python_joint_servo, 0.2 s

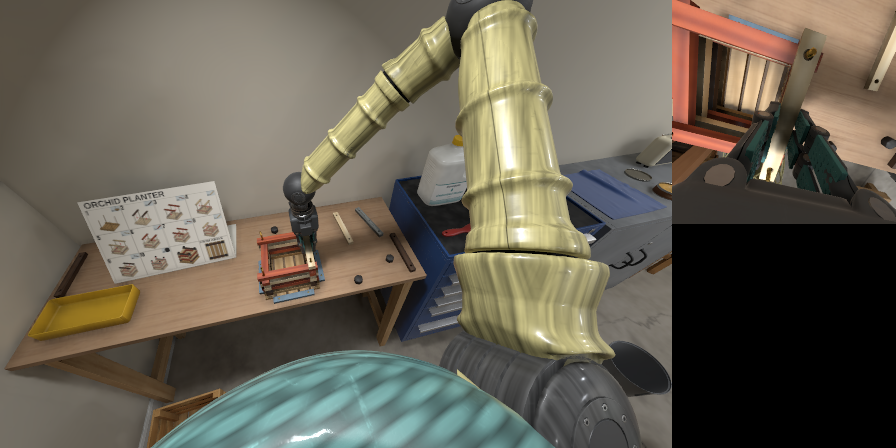R joints 128 30 28 120 106 42 -102, 624 -186 153, -1 0 -100, -23 -97 0, 21. Torso joints 793. Base. Head -27 46. Camera 122 -37 782, 62 -32 -72, -45 -89 0
arm.servo_j([2.230, 0.518, 0.487, 2.095, 1.855, 0.731, -1.788])
arm.gripper.move(0.021)
torso.move(0.793)
base.move(0.000, 0.000, 0.000)
head.move(-0.472, 0.803)

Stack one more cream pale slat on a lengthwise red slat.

arm.servo_j([2.221, 0.514, 0.485, 2.092, 1.844, 0.721, -1.779])
arm.gripper.move(0.000)
